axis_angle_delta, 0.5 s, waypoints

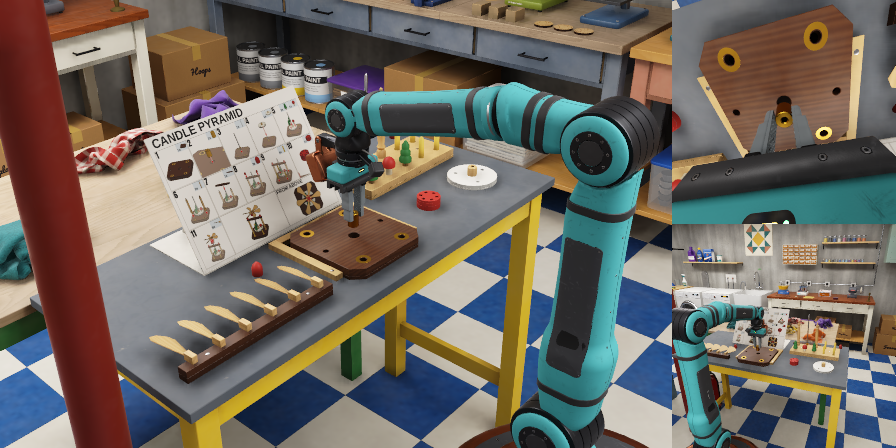R 580 -3 81, 0 0 -100, 0 100 0, 22. Base. Camera -463 1129 904, 61 -63 -48, -73 -68 -3

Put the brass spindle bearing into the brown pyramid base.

position: -0.2 0.0 -1.7; rotation: -0.20 -0.93 0.30 0.1; gripper: 0.0
base: 0.0 0.0 0.0
